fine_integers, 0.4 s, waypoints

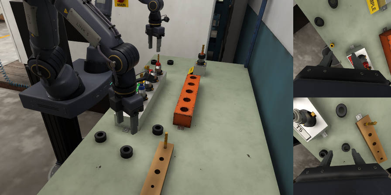R 434 -319 957, 0 0 -100, 87 -49 0, 61. L 344 291 1011, 0 0 -100, 82 -57 0, 61. Base. Camera 648 -771 1369, -26 81 -53, 95 32 1
43433,-31893,95675,-27061,-15870,-9,6133,34350,29056,101054,27838,14500,-80,6071,0,0,0

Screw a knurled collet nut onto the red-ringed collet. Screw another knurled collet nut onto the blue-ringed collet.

43978,-34418,90181,-25467,-18412,2,6133,31851,37857,96527,24205,20025,-86,6071,-1,-6,-1
